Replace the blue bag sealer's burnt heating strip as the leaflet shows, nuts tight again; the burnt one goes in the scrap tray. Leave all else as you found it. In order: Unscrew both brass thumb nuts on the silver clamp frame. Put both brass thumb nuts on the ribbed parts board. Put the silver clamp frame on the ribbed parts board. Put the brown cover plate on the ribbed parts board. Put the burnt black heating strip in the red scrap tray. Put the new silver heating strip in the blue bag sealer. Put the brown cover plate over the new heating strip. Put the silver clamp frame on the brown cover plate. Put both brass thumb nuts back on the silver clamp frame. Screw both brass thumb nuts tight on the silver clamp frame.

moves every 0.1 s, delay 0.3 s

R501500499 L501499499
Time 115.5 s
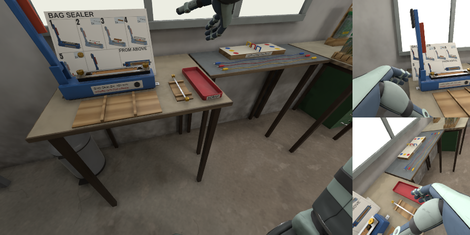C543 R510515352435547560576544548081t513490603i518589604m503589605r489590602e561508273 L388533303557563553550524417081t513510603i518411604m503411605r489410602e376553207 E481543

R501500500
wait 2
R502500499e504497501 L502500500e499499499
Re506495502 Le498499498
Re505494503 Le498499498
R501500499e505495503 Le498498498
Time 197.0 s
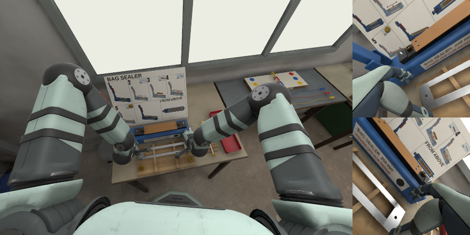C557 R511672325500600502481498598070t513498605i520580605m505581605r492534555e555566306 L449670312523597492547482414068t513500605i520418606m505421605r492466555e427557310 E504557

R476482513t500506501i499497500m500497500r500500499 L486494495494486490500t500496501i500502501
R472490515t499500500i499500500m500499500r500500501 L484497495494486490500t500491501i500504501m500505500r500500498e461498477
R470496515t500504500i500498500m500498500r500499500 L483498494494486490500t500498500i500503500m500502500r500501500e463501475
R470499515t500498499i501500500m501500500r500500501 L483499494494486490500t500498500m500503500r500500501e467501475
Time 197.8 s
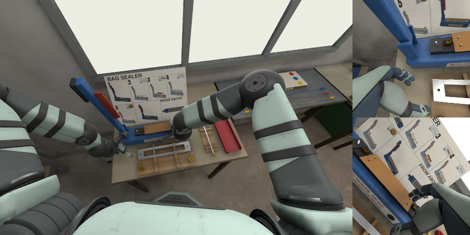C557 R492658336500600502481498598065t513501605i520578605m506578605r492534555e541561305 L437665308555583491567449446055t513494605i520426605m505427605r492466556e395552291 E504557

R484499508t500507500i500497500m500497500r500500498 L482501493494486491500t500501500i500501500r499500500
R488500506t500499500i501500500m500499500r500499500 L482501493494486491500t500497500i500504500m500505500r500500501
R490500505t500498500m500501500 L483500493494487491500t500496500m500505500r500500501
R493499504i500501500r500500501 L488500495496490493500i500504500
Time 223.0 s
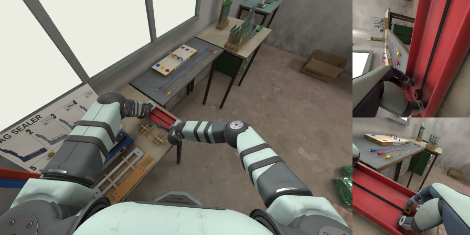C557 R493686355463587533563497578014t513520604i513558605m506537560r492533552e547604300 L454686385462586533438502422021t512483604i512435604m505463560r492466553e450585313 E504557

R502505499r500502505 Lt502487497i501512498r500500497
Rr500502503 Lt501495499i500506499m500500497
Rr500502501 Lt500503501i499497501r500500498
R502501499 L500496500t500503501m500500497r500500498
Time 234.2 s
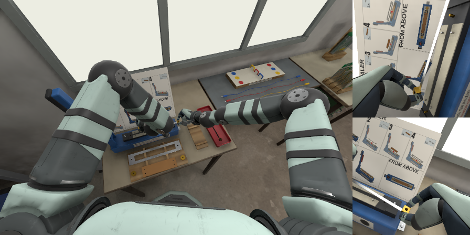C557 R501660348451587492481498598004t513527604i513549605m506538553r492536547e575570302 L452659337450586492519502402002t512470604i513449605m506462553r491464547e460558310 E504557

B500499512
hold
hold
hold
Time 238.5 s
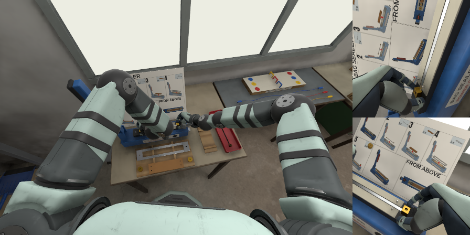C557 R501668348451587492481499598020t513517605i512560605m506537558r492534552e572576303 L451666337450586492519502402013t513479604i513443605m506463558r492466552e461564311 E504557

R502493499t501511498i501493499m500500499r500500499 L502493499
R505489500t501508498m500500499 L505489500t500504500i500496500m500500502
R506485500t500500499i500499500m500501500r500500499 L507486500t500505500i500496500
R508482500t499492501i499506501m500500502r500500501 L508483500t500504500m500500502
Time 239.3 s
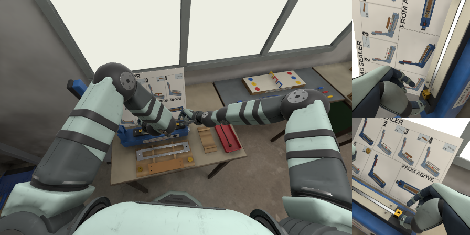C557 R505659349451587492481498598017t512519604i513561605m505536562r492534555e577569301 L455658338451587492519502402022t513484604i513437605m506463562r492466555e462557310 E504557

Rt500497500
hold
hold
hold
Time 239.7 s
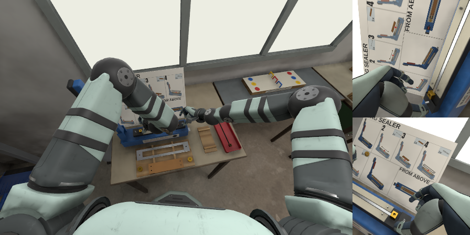C557 R506657349451587492481498598032t512508604i513570605m505536562r492534556e577567301 L456656338450586492519502402033t512492604i513430605m506463562r492466555e462555309 E504557

L499500499
hold
hold
L499499499
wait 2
Lt500502501i500497501m499500504
Lt500508501i502491501m499496519
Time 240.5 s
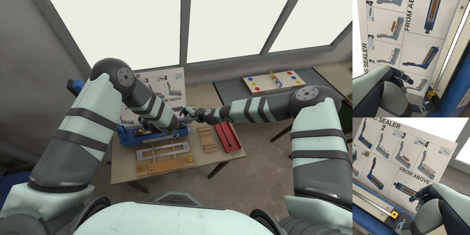C557 R506657349451587492481498598033t512508604i512571605m505536562r492534556e577567301 L456656338450586492519502402033t512492604i513430605m506463562r492466555e462556310 E504557

Lt500513500i505486500m499481535
Lt500515498i506485498m499454537
Lt500511498i505490498m500455523
Lm502465507
hold
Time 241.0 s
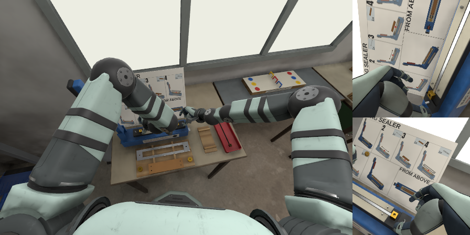C557 R506657349451587492481498598033t512508604i512571605m505536562r492534556e577567301 L456656338450586492519502402054t512502605i516417606m504454591r492466555e462556310 E504557

hold
hold
hold
Rt500498501i501503501m500500504
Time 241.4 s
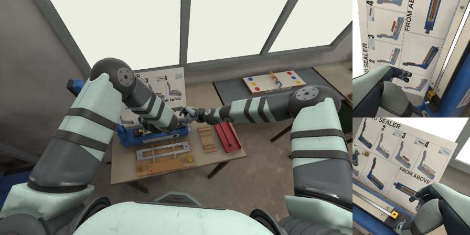C557 R506657349451587492481498598033t512508604i512571605m505536562r492534556e577567301 L456656338450586492519502402081t512510603i520411604m505411605r492466555e462556310 E504557

Rt500493501i503509501m499505519
Rt500486500i505514500m499522536
Rt500485498i506514498m500541536
Rt500489498i505509498m501544524
Rm501532507
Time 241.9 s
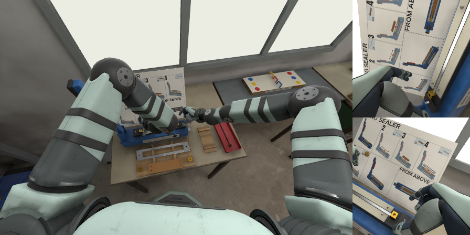C557 R506657349451587492481498598047t512501605i515580606m504541582r492534556e577567301 L456656338450586492519502402081t512510603i520411604m505411605r492466555e462556310 E504557

Rm501518500
Rm500508499
hold
hold
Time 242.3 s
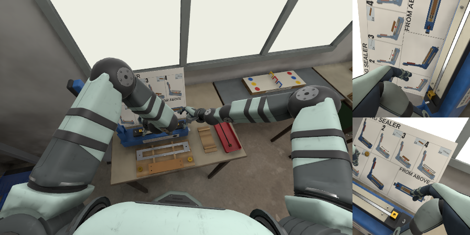C557 R506657349451587492481498598081t512490603i520587605m505586605r492534556e577567301 L456656338450586492519502402081t512510603i520411604m505411605r492466555e462556310 E504557

hold
R497500493500500498500t500507501i500497500m500496500 L493499491500494495500t500497501i500503501m500503500e491495501
R494501487501500497500t500509501i500494500m500493500 L487499483499489490500t500493502i500502500m500501500e485488500
R492501483501500496500i500492500m500490500 L485499479499487488500t500488503i500503501m500504501r500500499e480486500
R491501481501500495500t500506500i500496499m500495500 L485499479499486488500t500495500i500503500m500502500r500500501e474489501
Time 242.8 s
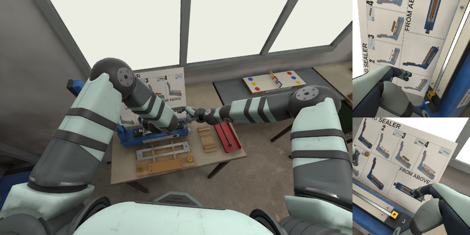C557 R505657348452587492481499598081t512491604i520586605m505589605r492534556e577567301 L455656337453588490522501403081t512510603i520411604m505411605r492466555e460555310 E504557

R490501478501500494500m500495500 L485499480499486488500t500497500i500506501m500506500e467493502
R488502476501500494500t500503500i500499500m500498500 L486500480499487488500t500498499i500507500m500508499r500500501e467493500
R488502475501500493500t500501500m500498500 L486500480499487488500i500508500m500510500e466494498
R488502474501500493500 L486500480499487488500t500496500i500505500m500510500
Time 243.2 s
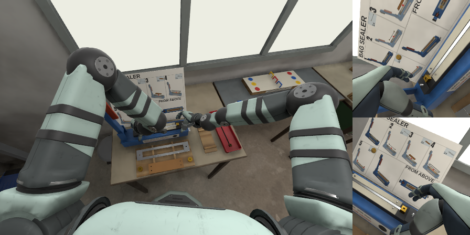C557 R502658340458591493481498598067t512500604i520579605m505580605r492534556e574565302 L449656328473594481541494409073t512501605i520417605m505415605r492466556e449549310 E504557

R488502473502500493500 L486501482498487488500t500496500i500504500m500505500
R488503473502500493500e479503505 L486502483498486488500t500496500i500505500m500505500
R488503473501500493500e477502504 L486502484499486489500t500497500m500505500
R488503473501500493500e471502504 L484503485499487489500t500496500i500504500m499504500
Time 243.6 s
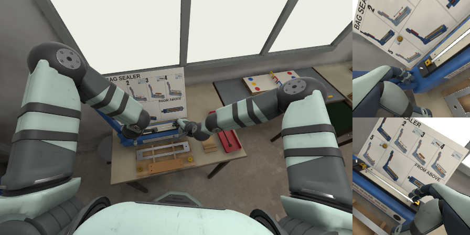C557 R497659329468595496481498598064t512501604i520578605m505578605r492534556e566563304 L444656320495597476556483419060t512498605i520424605m505427605r492466556e434546308 E504557

R488503474501500493500 L486503487499487488500t500496500i500505500
R488503474501500493500 L486504487499486488500m500503500
R489505473501500493500 L487504488499487488500t500496500i500504500
R491507474501500493500 L488504489499487488500t500496500
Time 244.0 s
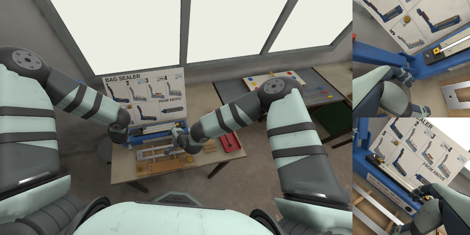C557 R492661318477597497481498598064t512501604i520578605m505578605r492534556e554565306 L439658314518595476567470432050t513493605i519430605m505432605r492466556e416547303 E504557

R492510476502500493500 L488505489499487489500t500496500
R493512478502500493500 L488505490499487489500i500502500m500502500r500500499
R495513481501500494500 L488505491499487488500t500493499i500505499m500504499r500500498
R496514484501500495500e478519494 L488506492499487488500t500500499i501500500m500501500r500501500
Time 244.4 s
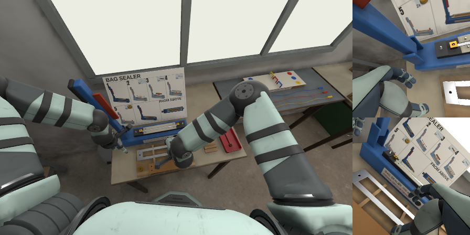C557 R488664308488599499481499598064t512501604i520578605m505578605r492534556e537569305 L434660310539590480573457447043t513489605i519433605m505434605r492466556e399550294 E504557

R498513487501500496500e483517494 L488506491499486488500t500501500m500498500r500500501
R499512490501501497500 L488506492499486489500t500502500i500498500r500500501e471520462
R500511491501500498500 L488506492499487489500
R500510493501500498500 L488506491499487489500
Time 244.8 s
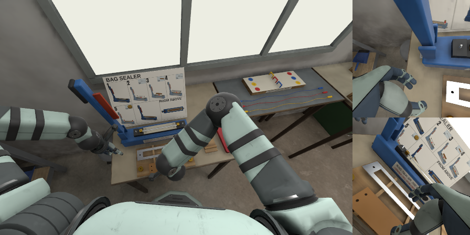C557 R486670301495600501480499598064t512501604i520578605m505578605r492534556e527577302 L428663307558580489573442463039t512487604i520435605m505436605r492466555e384556279 E504557

R500507494 L491505493499489490500
R500505496500500499500e499509498 L492504494499491492500e488520470
R501504497500500499500e501509499 L493504494499492493500e492516475
R501502498e500506499 L497502496500495495500e495509486
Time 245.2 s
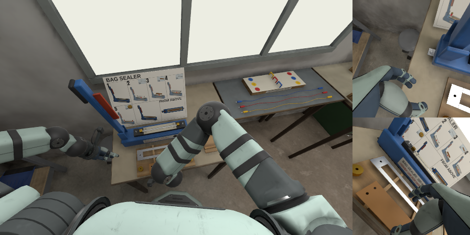C557 R486675298498600502481498598064t512501604i520578605m505578605r492534556e522581300 L424665304572569500568430478040t512487604i520435605m505434605r492466556e375566262 E504557

L500500498
hold
hold
hold
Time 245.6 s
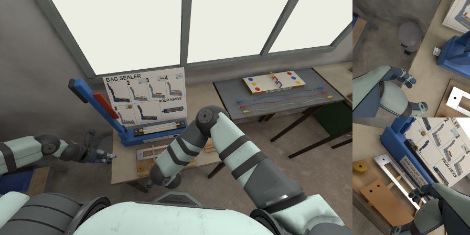C557 R485676298499600501481498598064t512501604i520578605m505578605r492534556e522583300 L422666303577564505564425483040t513487604i520435605m505434605r492466556e372570254 E504557

hold
R502500499
R503499499 L502498498
hold
L502499499
hold
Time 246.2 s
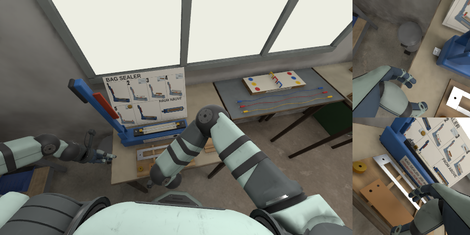C557 R486676298499600501481498598064t512501604i520578605m505578605r492534556e523583300 L422666303577564505564425484040t513487604i520435605m505434605r492466556e372570254 E504557

hold
R500508500
R500515501e506515499
R500515501500501500500e508518499
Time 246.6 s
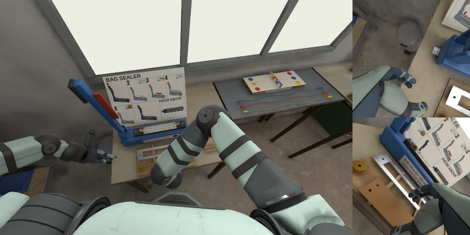C557 R486676298499600501481498598064t512501604i520578605m505578605r492534556e523583300 L422666303577564505564425484040t513487604i520435605m505434605r492466556e372571254 E504557

R501513501e508516499
R501510500e506512499
R500507500e505509499
Re503505499
